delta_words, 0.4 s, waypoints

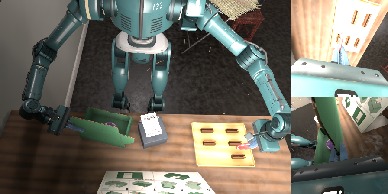R -237 792 306, 80 59 -12, -15 1 -99, 7. L 461 744 233, 1 100 0, 1 0 100, 4. Base. Camera 939, 4 86 51, 100 -5 0

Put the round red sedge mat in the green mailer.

R right 0 tipaway 0 close 7 L left 95 up 2 away 28 tipnear 3 cw 1 tipleft 1 close 4 B500500500
